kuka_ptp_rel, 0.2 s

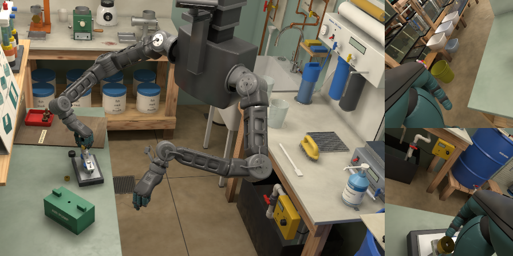R joints 30 53 -43 84 95 -88 -102, 437 -316 106, 0 0 -100, -48 88 0, 15, tips 15 26 124, 15 68 125, 7 43 73, -10 41 66. L joints 30 38 -43 110 18 -82 56, 553 202 188, 1 1 -100, -98 -18 -1, 16, tips 15 -25 124, 15 -69 126, 7 -43 74, -10 -40 66. Torso joints 631. Base. Camera 1422 1078 1342, -66 -52 -54, -68 73 12

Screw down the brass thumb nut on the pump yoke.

R: PTP_REL {A1 6.16, A2 -4.65, A3 -5.64, A4 -4.30, A5 -4.98, A6 -11.42, A7 -17.07}
L: PTP_REL {A1 -0.04, A2 0.03, A3 0.00, A4 0.05, A5 0.00, A6 -0.01, A7 0.02}
L: GRIP(15.4)
